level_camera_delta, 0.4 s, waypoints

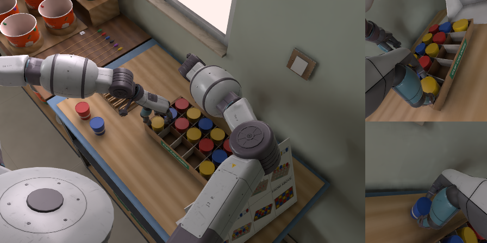R 171 1091 822, 0 100 0, 100 0 9, 35, tips 21 19 153, 21 95 155, 9 54 92. L -73 1081 701, 0 100 0, -100 0 -10, 31, tips 22 -22 153, 22 -92 155, 9 -56 80. Camera 1169, 2 84 54, 100 -2 0

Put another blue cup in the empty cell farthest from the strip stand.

R500499499500501500483t501505499i501494499m500499496 L500506500500500500486t501494499i501506499m500500500
